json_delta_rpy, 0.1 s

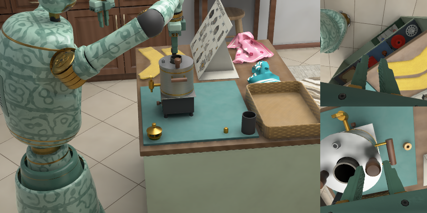R 553 -115 271, 0 2 -100, 36 93 2, 34. L 402 330 257, -1 0 -100, 95 32 -1, 19. Base. Camera -177 -1683 1024, 33 79 -51, 91 -41 -4

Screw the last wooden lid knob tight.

{"right": {"position": {"x": 0.2, "y": -0.7, "z": 0.1}, "rotation": {"roll": -0.1, "pitch": -0.3, "yaw": 11.8}}}
